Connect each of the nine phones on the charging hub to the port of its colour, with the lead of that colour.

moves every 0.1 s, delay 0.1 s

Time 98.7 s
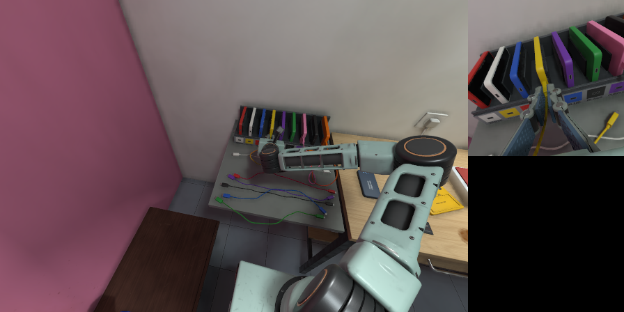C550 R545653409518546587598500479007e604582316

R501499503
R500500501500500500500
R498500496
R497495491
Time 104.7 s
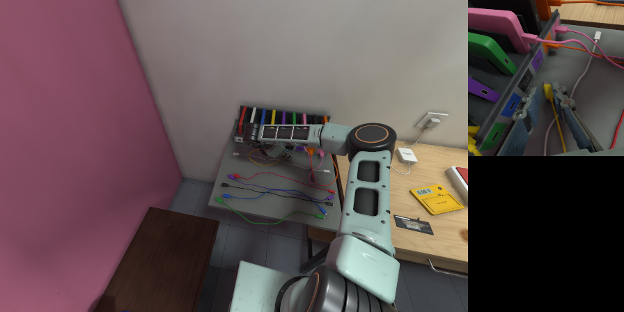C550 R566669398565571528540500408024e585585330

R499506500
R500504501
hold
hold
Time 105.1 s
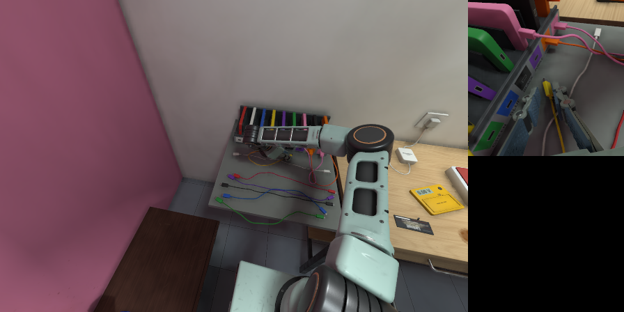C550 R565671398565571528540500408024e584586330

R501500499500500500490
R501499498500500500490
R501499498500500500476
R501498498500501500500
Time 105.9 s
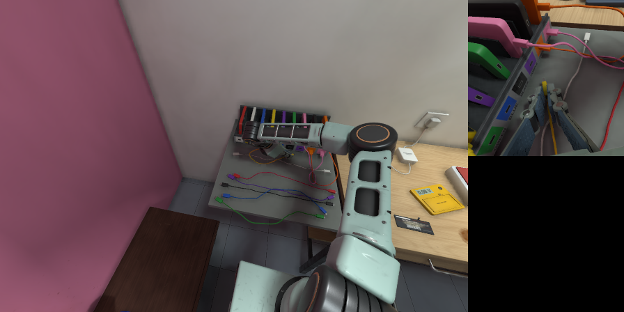C550 R566666394567571523532500405007e585585330

R501494468500516500500e490477502
R501499466499518500500e489480502
R501505469499517500500e488486503
R501509475499514500500e490491503
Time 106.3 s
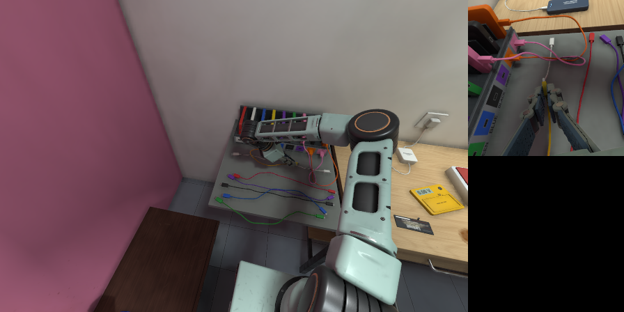C550 R567665380570571506508501400007e581576331

R501513486499511500500e488497505
R500514495500508500500e486499506
R500509499500504500500e490499504
hold
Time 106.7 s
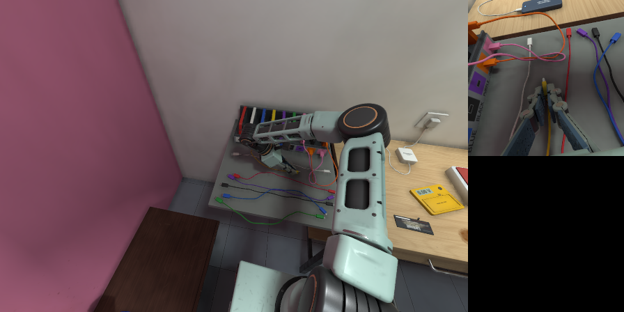C550 R567670375571570495493500400007e575574333

R500500500
hold
R500500500500500500520
hold
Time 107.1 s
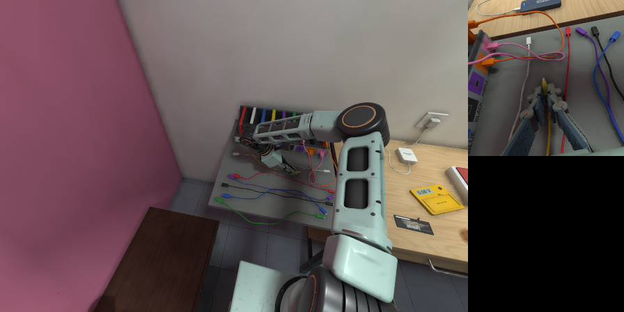C550 R567670375571571495493500400007e575573333

hold
hold
hold
R500501500
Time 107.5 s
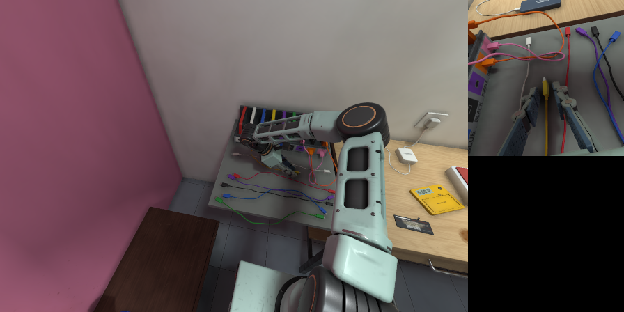C550 R567670375571571495493500400027e575573333

hold
hold
hold
hold
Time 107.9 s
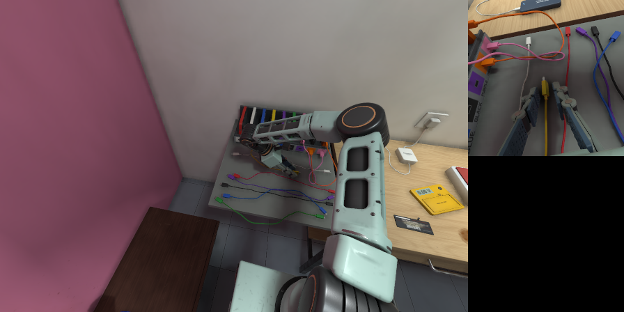C550 R567670375571571495493500400027e575574333

hold
hold
hold
hold
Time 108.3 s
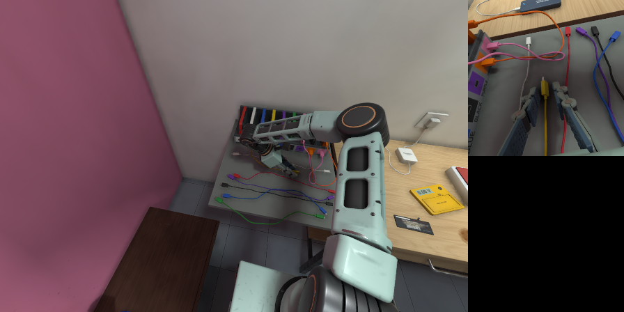C550 R567670375571571495493500400027e575574333

hold
hold
hold
R502495502
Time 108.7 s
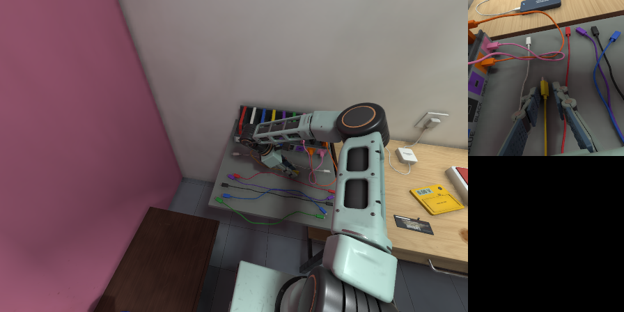C550 R567670375571571495493500400027e575574333

R505490503
R506491506
R505496508
R504499510
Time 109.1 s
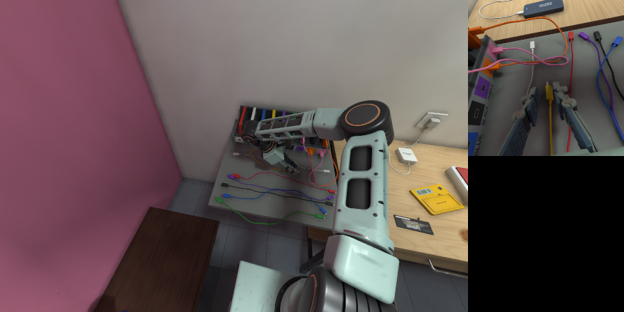C550 R569667377571571495493500400027e575572332

R503501509
R501503507
R500504505
R500503503
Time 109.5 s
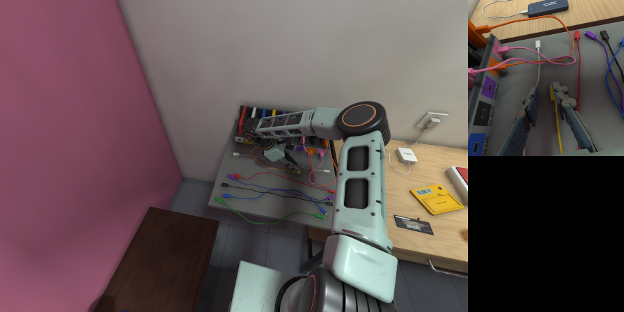C550 R570668381571571495493500400027e575573333

R500503501
hold
hold
R499502500501502504500
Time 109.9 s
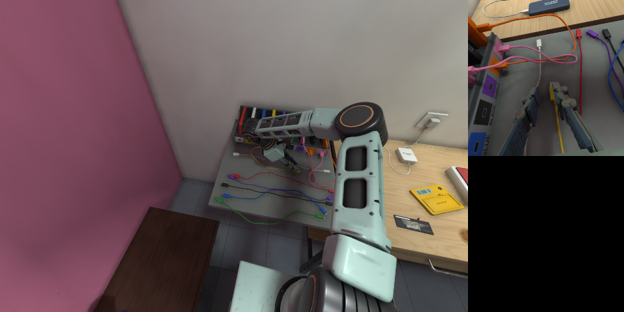C550 R570669381571570495493500400027e574573333

R497502501501503508500
R491502501501503510500
R484502500501503510500
R480502499501503510500e508503497
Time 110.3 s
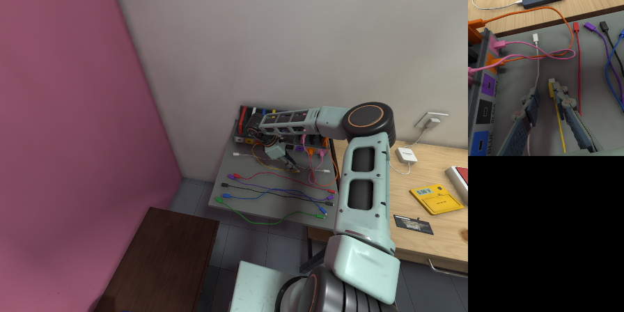C550 R568668382563577494489500401027e577572332

R479501499501503509500
R482500498501502506500
R487500498
R498500497
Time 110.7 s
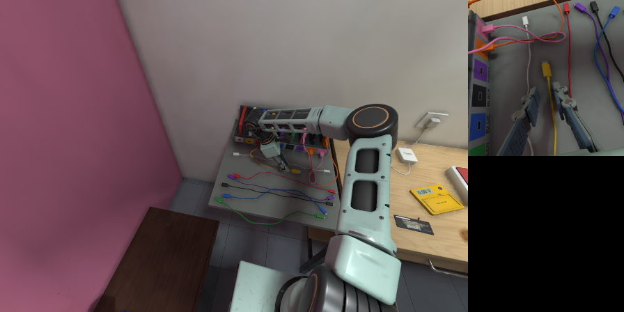C550 R559669381554584493486500401027e579573331

R509500496
R517500495
R520500494
R519500494
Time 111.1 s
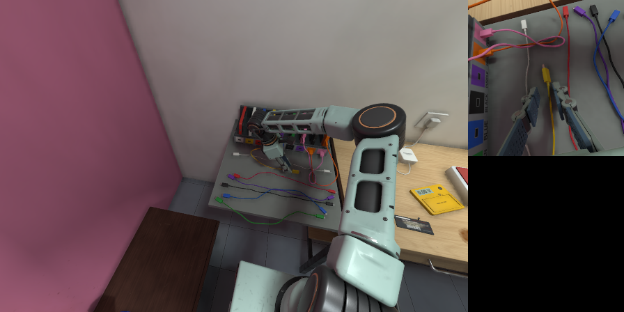C550 R565669378554584493486500401027e583571328

R516499495
R510499497
R505498499
R502493500
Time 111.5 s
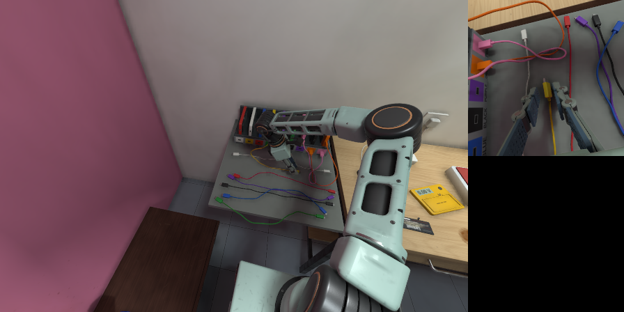C550 R570668377554584493486500401027e586570326

R500488499e502496498
R496488495
R494492492
R496496494
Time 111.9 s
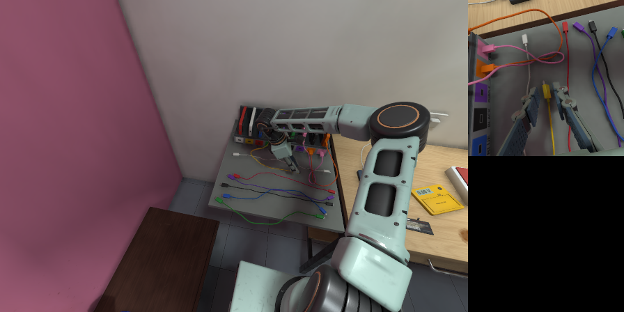C550 R568664375554584493486501401027e587567325

R499499498
hold
hold
R503507504499502498500
R507513507499503495500
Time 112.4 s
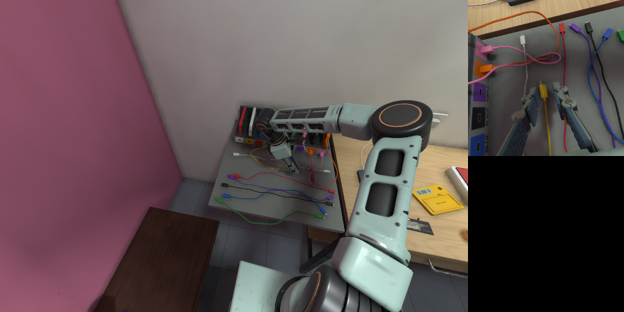C550 R568664375554584493486500401027e586568326

R505516506499503495500
R501513502500503496500
R500508500
hold
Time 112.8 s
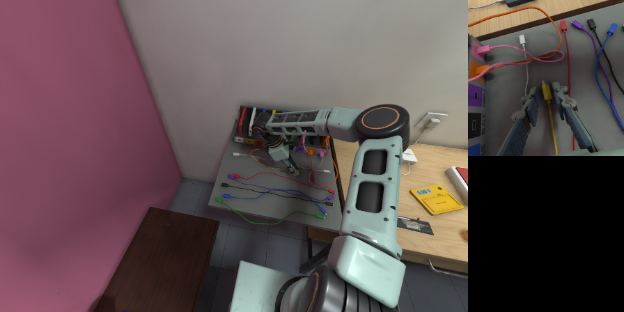C550 R570670376559580489481500402027e582572329

R500500500
hold
hold
R500500500500500500473
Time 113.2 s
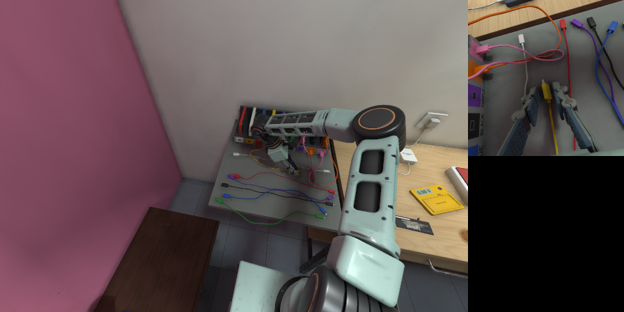C550 R570671377559580489481500402027e582573329

hold
hold
hold
hold
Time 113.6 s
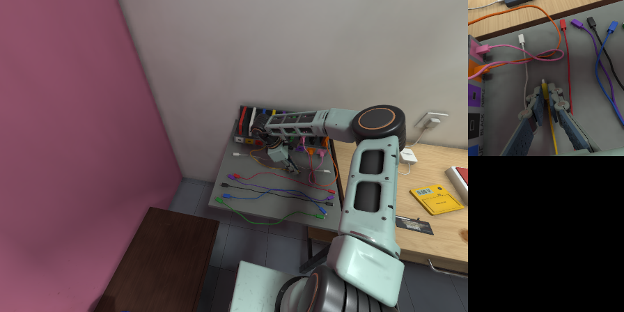C550 R570671377559580489481500402008e582573329

hold
hold
hold
R500498500
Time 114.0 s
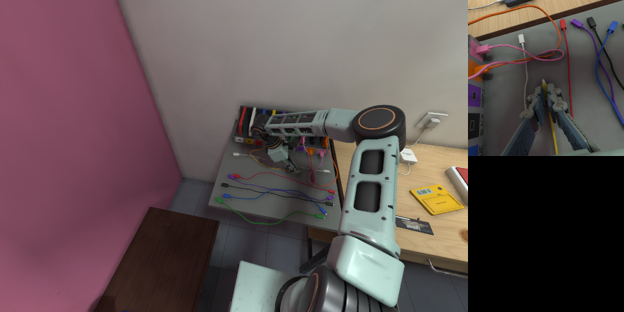C550 R570671376559580489481500402007e582573329

R500489500
R500479500500499500500
R500477500500493500500e506485492
R500481499499488500500
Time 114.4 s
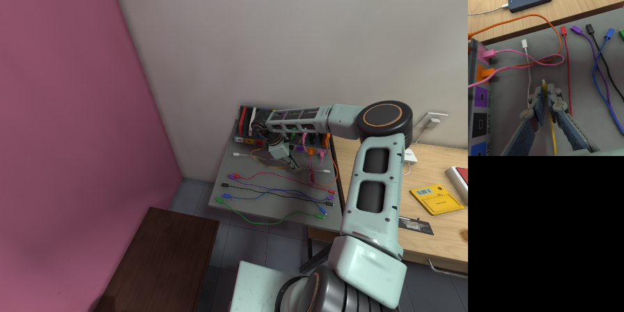C550 R570663377560580492486500401007e583568327

R500485498499485500500
R498486498500483500500
R498488496500482500500
R497491494500482500500
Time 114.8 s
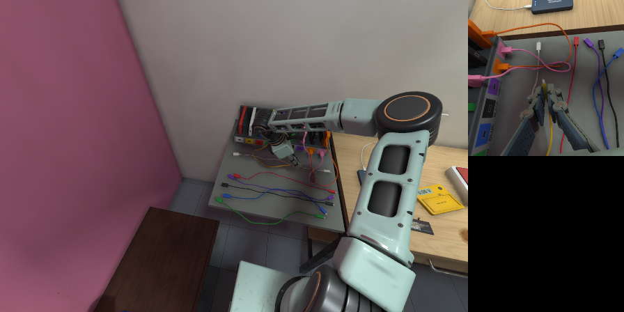C550 R569657375560580507511500401007e587559322

R496496492500482500500e511488487
R496501491499482500500e512493488
R497507494499483500500
R498511498500483500500
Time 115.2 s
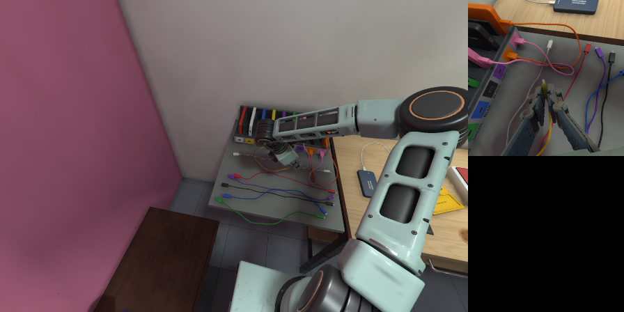C550 R568656372557580521535500406007e590556318

R500512501500483501500
R501513503500483501500
R502515504500485500500e512506494
R501518506500488500500e510511498
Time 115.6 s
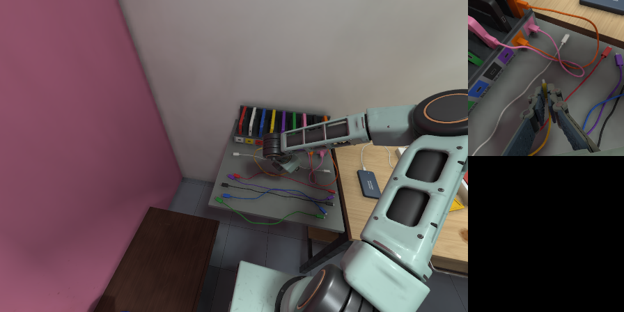C550 R568662373549580535558500418007e594555314

R501519506500494500500
R501518506
R501511504
hold
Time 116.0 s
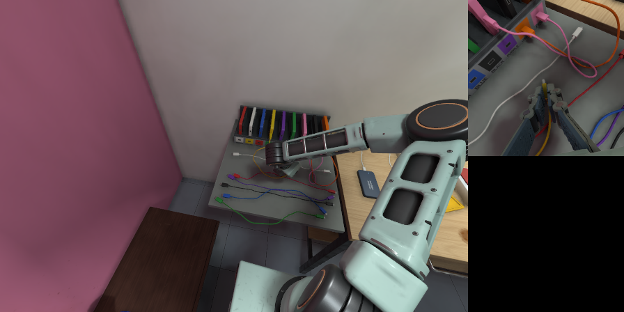C550 R568670375547580538564499423007e596560315

R500500500
hold
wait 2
R499500501500500500520
R498500502
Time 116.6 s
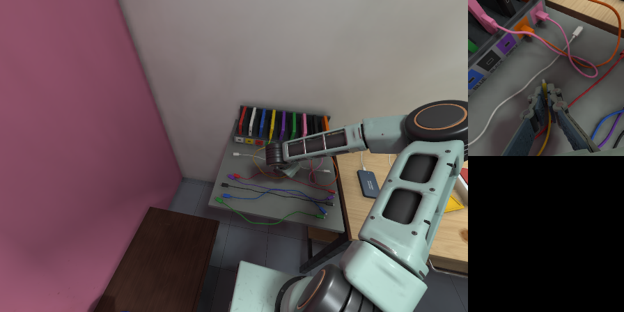C550 R568670376546580538564500423008e596561316

R498500502
R498501502
hold
hold
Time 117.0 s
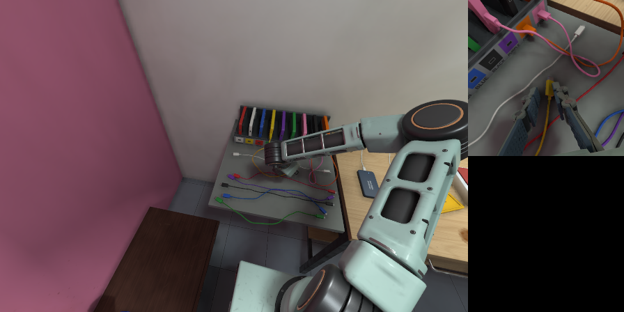C550 R567670377547580539564500423027e595561316

hold
hold
hold
hold
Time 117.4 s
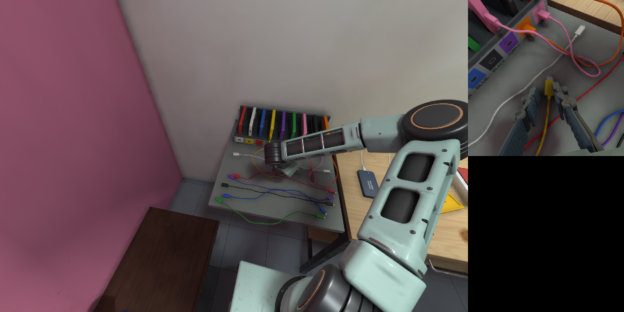C550 R567670377547580539564500423027e595561316

hold
hold
hold
hold
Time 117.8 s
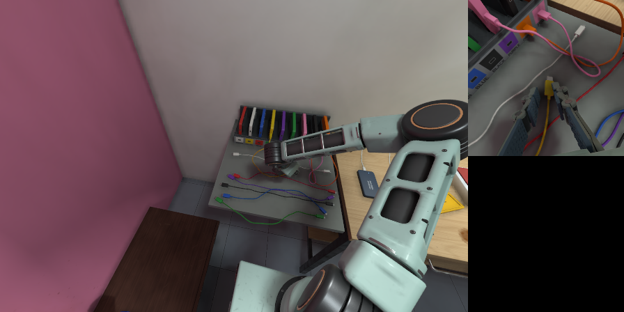C550 R567670377547580539564500423027e595561316

hold
hold
hold
hold
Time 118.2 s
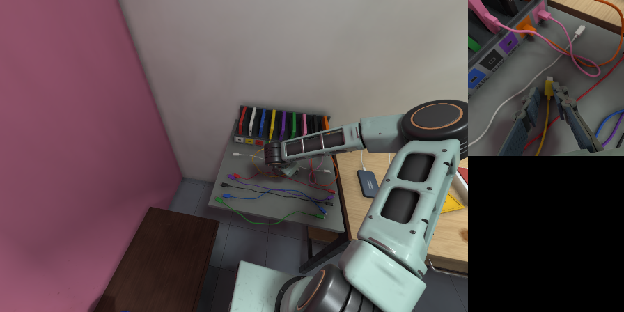C550 R567670377547580539564500423027e595561316

hold
hold
R500501500500501500494
R501500501500507500500
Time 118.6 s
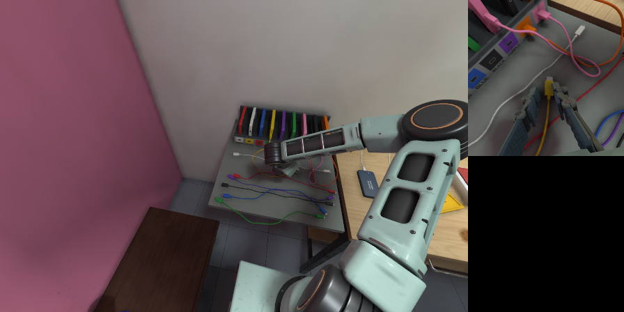C550 R567670377547580538564500423025e595561317

R503499501500513500500e496507507
R503499501500516500500
R503500500500515500500
R501501500500509500500
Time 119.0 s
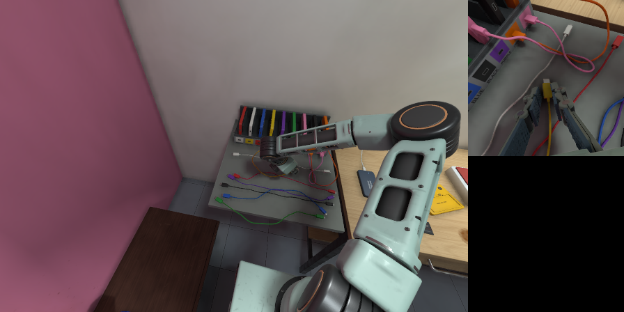C550 R569670377554580528546500411021e592564320

R500502500
hold
R501501500
hold
hold
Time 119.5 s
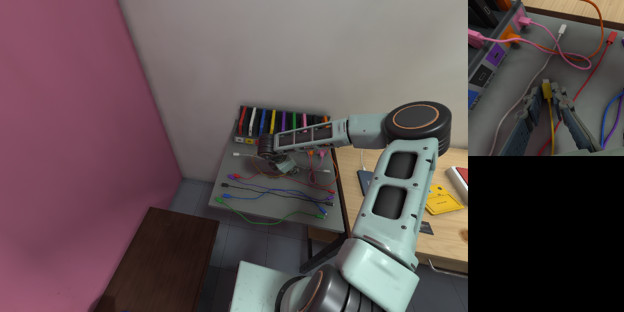C550 R569670377554580526543500410021e592565321

R501501500500500500490
R501501500500500500490
R500501500500500500480
hold
hold
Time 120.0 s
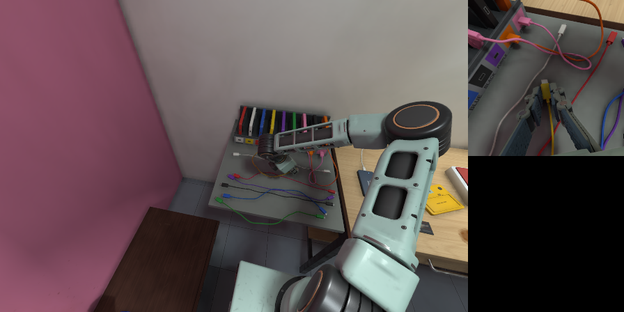C550 R569671377554580526543500410016e592565321

hold
R500500500
R500499500
R498493501500499500500
R494483503
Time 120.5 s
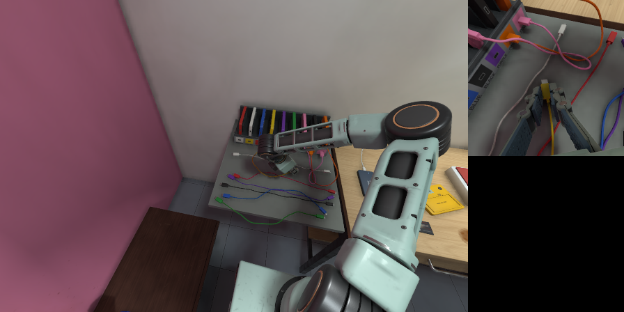C550 R569670377554580526543500410015e592565321

R489472504499496498500e495484497
R486462504497491496500e493477494
R481458500497488495500e490472493
R474459495497486495500e487472493
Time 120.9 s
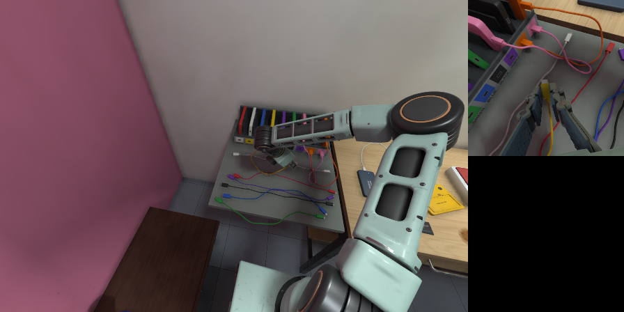C550 R563656378555578530552496415015e588554318

R468466487496486495500e484476496
R463476479496486495500e481481500
R458486478496486494500e476488507
R455492483496486494500e471495513
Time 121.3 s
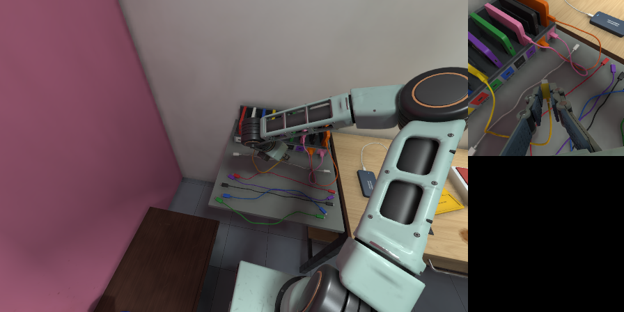C550 R551644373553576537567489427015e583547317

R456496499496486495500e470502516
R461500520496486495500e473507517
R468503536496486495500e476512517
R472503543497485495500e481512514
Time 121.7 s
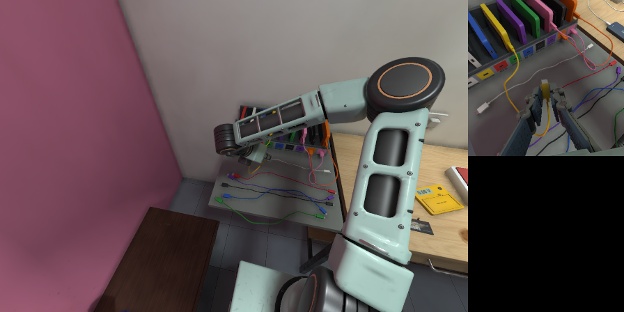C550 R530642375551574544581477446015e567548326

R475505546497484495500e483513513
R477508546497484496500e484515512
R481516543497485496500e486519512
R487528537498485495500e490522512
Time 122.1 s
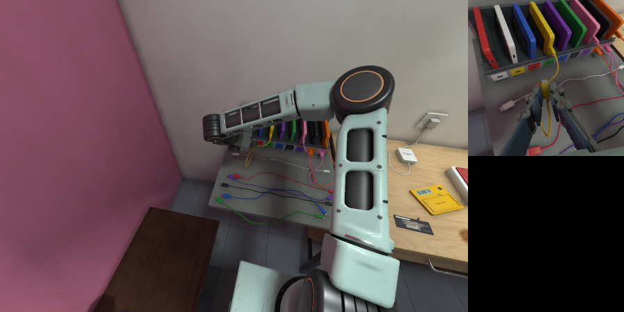C550 R521644392547573550588468464015e561553330

R494536529499488496500e494525512
R500538521500493499500e498525510
R503533515500497500500e499522507
R504524513
